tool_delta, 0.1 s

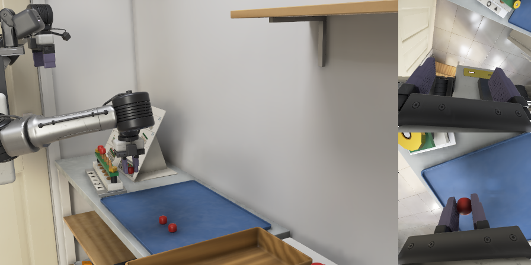R -250 479 1572, 0 100 0, 93 0 36, 24. L -561 128 1746, 0 100 0, 60 0 -80, 94. Base. Camera 596, -1 22 97, 100 3 0

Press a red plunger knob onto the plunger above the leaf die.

R553491485500500500477 L500500500 B500500500
